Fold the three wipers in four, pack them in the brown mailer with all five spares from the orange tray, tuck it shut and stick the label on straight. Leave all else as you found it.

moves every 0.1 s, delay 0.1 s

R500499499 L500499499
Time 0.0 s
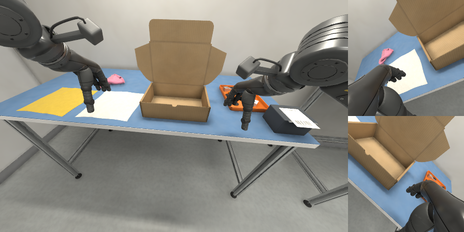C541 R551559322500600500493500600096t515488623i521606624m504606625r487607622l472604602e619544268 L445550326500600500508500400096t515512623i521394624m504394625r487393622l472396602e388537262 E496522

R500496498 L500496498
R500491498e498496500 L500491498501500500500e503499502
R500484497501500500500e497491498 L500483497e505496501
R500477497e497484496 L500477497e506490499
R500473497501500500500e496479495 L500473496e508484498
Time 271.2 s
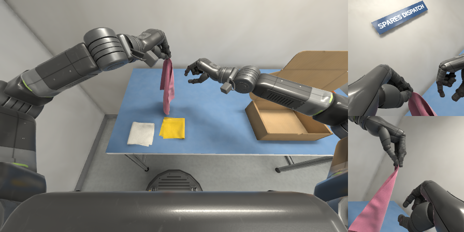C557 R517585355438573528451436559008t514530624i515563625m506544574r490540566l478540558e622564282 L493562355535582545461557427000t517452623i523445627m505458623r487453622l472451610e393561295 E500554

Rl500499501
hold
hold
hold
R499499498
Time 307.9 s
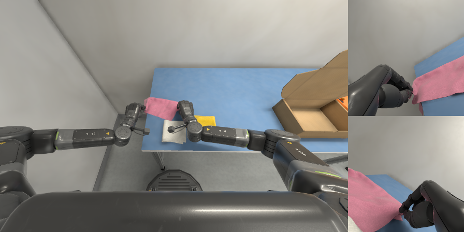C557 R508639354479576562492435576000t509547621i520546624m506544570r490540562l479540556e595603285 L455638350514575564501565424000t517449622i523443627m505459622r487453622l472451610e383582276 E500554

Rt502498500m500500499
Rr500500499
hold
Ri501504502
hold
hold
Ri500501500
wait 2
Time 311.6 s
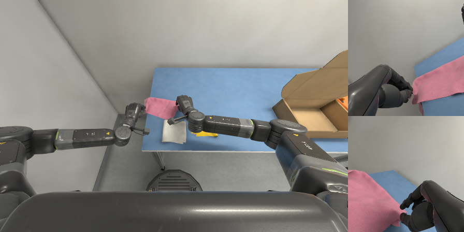C557 R506634355480587546483451585001t512534623i520556627m506544573r490539564l479539558e596594291 L455639350514575564501565424000t517449622i523443627m505459622r487453622l472451610e383582276 E500554

R491498508485490492500i498502499r500500502l500500501
R491497509486490491500t501500501i498501499
R491498510486491492500t501501501
R491503509488493493500i499500499
R492508508490495493500t501501500
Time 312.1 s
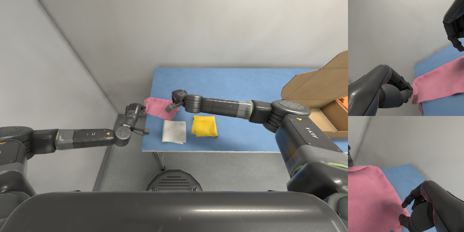C557 R502634359488597521464476590005t513532624i517561626m506543574r490540566l479539559e591581302 L455639350514575564501565424000t517449622i523443627m505459622r487453622l472451610e383582275 E500554

R493513506492496494500
R495514505494497495500t502500500i499499500
R498510502496498497500
hold
R501499499
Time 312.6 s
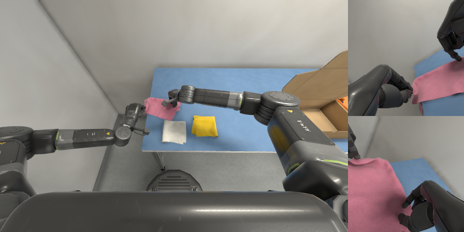C557 R499640362496600507456492590004t515533624i516560626m506543574r490540566l479539559e584578306 L455639350514575564501565424000t517449622i523443627m505459622r487453622l472451610e383582275 E500554

hold
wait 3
R501500499
R501501499
R501502500
hold
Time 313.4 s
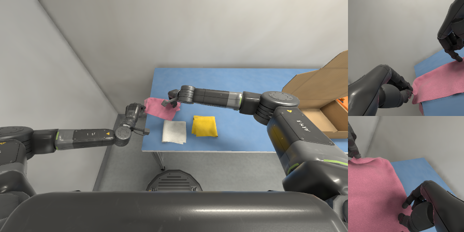C557 R499640362496600507456492590004t515533624i516560626m506543574r490540566l479539559e583578306 L455639350514575564501565424000t517449622i523443627m505459622r487453622l472451610e383582275 E500554

R500501499
hold
R501500499
R501500500
R502500501500499500500
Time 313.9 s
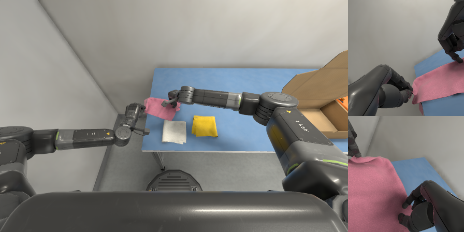C557 R499641362496600507456492590004t515533624i516560626m506543574r490540566l479539559e583579306 L455639350514575564501565424000t517449622i523443627m505459622r487453622l472451610e383582275 E500554

R503500504500497500500
R504500507500496500500t500500501
R504500508500495500500t499501501
R504501508500495500500
R504501508500495500500
